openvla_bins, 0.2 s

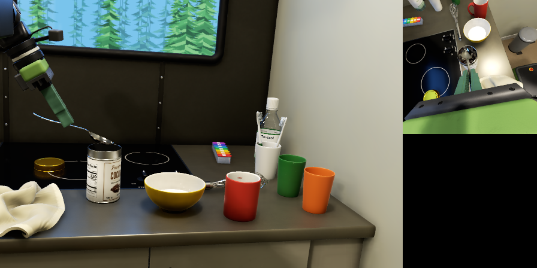R -305 -32 1032, 43 84 32, 25 24 -94, 8. Camera 416, 8 -97 -23

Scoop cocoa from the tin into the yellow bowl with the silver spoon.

137 139 133 120 121 155 2
